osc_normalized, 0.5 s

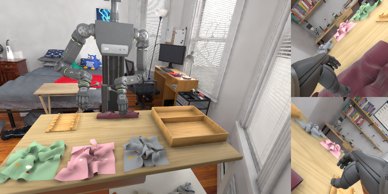R 451 -185 103, 27 0 -96, 96 0 27, 36, tips 12 15 104, 18 64 105, 3 64 105, -11 64 102, -24 65 92. L 418 18 42, 2 1 -100, -100 0 -2, 61, tips 13 -2 105, 17 -76 106, 3 -76 105, -10 -76 102, -23 -77 91. Base. Camera 1273 -71 499, -89 26 -37, 25 96 8

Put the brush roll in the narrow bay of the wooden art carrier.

[0.064, -0.038, 0.016, 0.000, 0.023, 0.002, 0.10, 0.000, 0.000, 0.000, 0.000, 0.000, 0.000, 0.000, 0.000, 0.000, 0.000, 0.000, 0.000, 0.000, 0.000, 0.000, -0.001, -0.006, -0.073, 0.009, 0.018, -0.001, -0.52, 0.000, 0.000, 0.000, 0.000, 0.000, 0.000, 0.000, 0.000, 0.000, 0.000, 0.000, 0.000, 0.000, 0.000, 0.000, 0.000, 0.000, 0.000]
